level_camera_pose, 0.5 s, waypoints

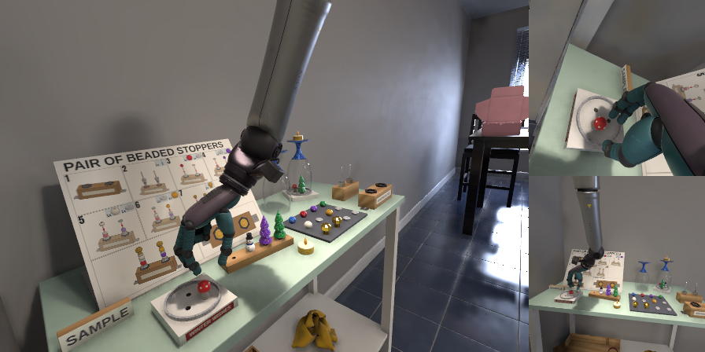R -115 244 396, -5 100 -4, -90 -6 -42, 31, tips 15 24 124, 24 69 126, 6 70 125, -10 41 64, -22 39 58. Camera 321, -2 23 97, 100 7 0
R471561349495600496410494458031t500500500i500500500m500500500r500500500l500500500

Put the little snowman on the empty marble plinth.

R485552376495600501402495520031i500501500r500499502l500500501
